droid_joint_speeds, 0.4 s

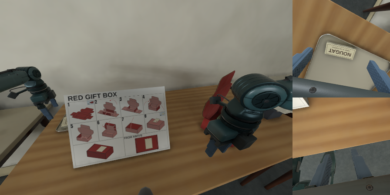R joints 129 64 -112 138 110 -86 55, 293 -221 940, 0 0 -100, 26 -97 0, 39. L joints 104 52 -113 48 104 -87 111, 547 515 894, 1 -1 -100, 89 45 0, 108. Torso joints 294. Base. Camera 118 -1 1244, 85 0 -53, -1 -100 0

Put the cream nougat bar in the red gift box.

[0.00, 0.00, 0.00, 0.01, 0.00, 0.00, 0.00, 0.64, -0.21, -0.12, 0.05, -0.07, 0.02, 0.15, 0.01, 0.02, 0.000, 0.000, 0.000, 0.000]
